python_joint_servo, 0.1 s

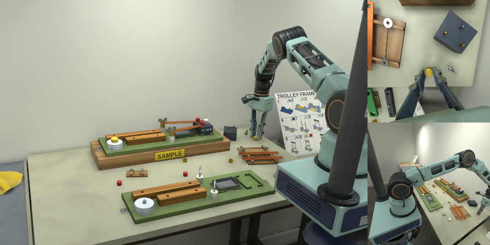R joints 7 65 -19 62 21 56 49, 650 -180 27, 0 0 -100, 97 25 0, 24. Torso joints 376. Base. Camera -573 757 627, 85 -40 -35, -41 -91 4
arm.servo_j([0.116, 1.134, -0.333, 1.074, 0.360, 0.981, 0.856])
arm.gripper.move(0.024)
torso.move(0.376)
base.move(0.000, 0.000, 0.000)

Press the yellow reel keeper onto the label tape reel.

arm.servo_j([0.114, 1.118, -0.335, 1.082, 0.357, 0.988, 0.856])
arm.gripper.move(0.014)
